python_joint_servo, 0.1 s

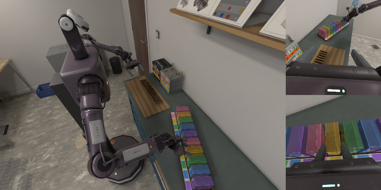R joints -10 64 -21 99 -9 -34 79, 519 -435 103, 69 -19 -70, -27 -96 0, 41. L joints 78 104 -104 122 -22 41 48, 384 249 300, 32 -86 -41, -94 -34 0, 110. Torso joints 899. Base. Camera 225 -732 943, 13 72 -68, 96 -27 -10
right.servo_j([-0.167, 1.111, -0.361, 1.734, -0.149, -0.600, 1.383])
right.gripper.move(0.041)
left.servo_j([1.364, 1.817, -1.820, 2.128, -0.384, 0.712, 0.845])
left.gripper.move(0.110)
torso.move(0.899)
base.move(0.000, 0.000, 0.000)

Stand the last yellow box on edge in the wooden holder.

right.servo_j([-0.167, 1.111, -0.361, 1.733, -0.153, -0.600, 1.384])
right.gripper.move(0.056)
